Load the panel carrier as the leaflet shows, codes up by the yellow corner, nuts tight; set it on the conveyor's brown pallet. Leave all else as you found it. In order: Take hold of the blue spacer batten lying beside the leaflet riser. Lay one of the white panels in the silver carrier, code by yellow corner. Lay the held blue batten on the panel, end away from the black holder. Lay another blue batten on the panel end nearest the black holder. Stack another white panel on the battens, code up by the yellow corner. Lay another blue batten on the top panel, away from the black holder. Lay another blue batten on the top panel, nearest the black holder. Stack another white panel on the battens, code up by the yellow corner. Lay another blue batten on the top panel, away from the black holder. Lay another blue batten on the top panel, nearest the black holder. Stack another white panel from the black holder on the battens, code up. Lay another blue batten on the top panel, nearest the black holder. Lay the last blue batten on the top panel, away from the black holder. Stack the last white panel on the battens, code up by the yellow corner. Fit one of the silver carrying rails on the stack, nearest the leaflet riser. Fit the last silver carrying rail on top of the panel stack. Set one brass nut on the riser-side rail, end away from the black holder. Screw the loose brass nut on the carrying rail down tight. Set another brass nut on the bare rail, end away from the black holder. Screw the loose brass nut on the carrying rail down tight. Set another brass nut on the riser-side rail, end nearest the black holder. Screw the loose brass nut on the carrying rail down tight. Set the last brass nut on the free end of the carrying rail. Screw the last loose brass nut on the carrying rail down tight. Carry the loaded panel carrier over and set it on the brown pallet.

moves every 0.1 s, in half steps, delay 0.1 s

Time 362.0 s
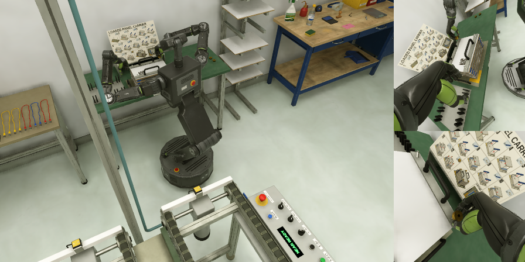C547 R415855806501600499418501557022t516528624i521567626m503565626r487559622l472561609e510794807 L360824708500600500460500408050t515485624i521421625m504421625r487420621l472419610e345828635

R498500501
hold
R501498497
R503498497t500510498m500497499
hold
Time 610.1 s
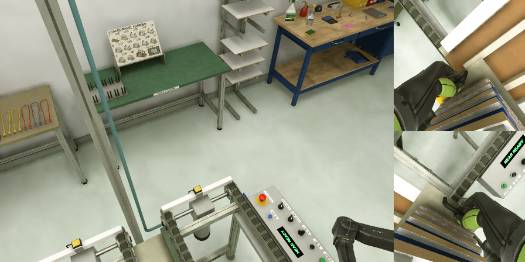C547 R638844312532570436467571562000t517546622i522553626m507546622r487549622l472560610e660817391 L672844228468570564471429564000t516452622i521445626m506452623r486448623l472437610e752816200

B534529502
B541534503
B544537503
B543535502
B538531502
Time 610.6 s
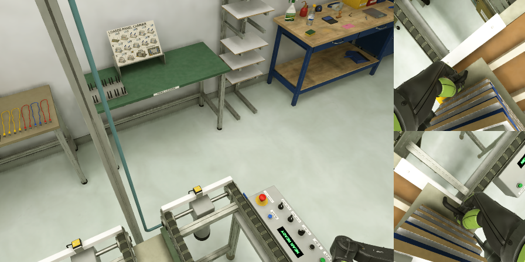C547 R627845284533570437466571562000t517546622i522553626m507546622r487549622l472560610e648817364 L661846200467570564469428562000t516452622i521445626m506452623r486448623l472437610e742816174

B529524501
B518515501
hold
hold
hold
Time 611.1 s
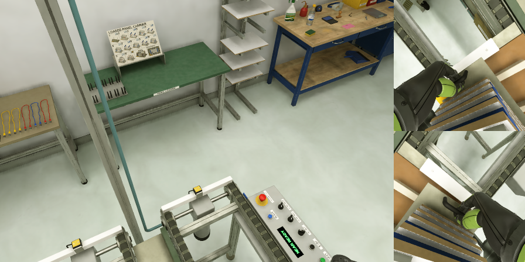C547 R622845271533571437466571562000t517546622i522553626m507546622r487549622l472560610e643817355 L657845188467569564470428562000t516452622i521445626m506452623r486448623l472437610e738816164

hold
hold
hold
hold
hold
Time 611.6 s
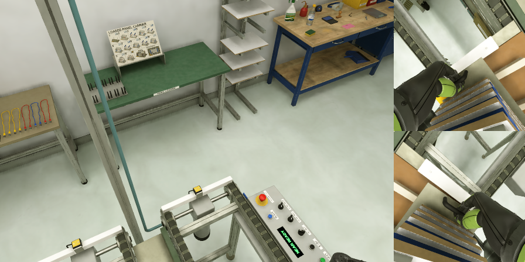C547 R621845272533570437466571562000t517546622i522553626m507546622r487549622l472560610e643817354 L656845188467570564470428563000t516452622i521445626m506452623r486448623l472437610e738816164

hold
hold
R479494502500500500500 L487492495500500500500
R453506491 L463502483
R438514487503502497500 L448508478500500496500
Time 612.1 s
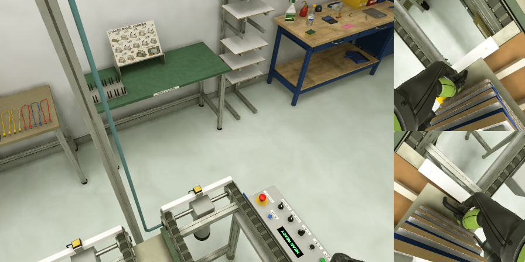C547 R619846271533570437465571561000t517545622i522553626m507546622r487549622l472560610e642818352 L654846188467569564471428563000t516452622i521445626m505452623r486448623l472437610e735817165

R439512488l501494498 L448506478
R447510492503504497500r502493497 L454504482500502496500
R457506496 L462500486498502496500
R472506501l501495499 L471498488
R490508506 L480500489
